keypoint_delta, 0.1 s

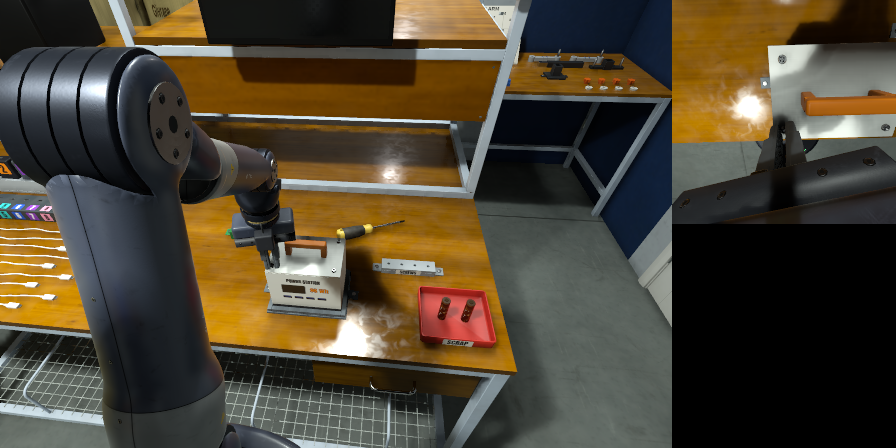R -146 561 490, 0 100 -2, 99 0 15, 8. Base. Camera 710, -2 68 73, 100 3 0

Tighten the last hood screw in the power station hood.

R499500500494501481510501519 B500500500
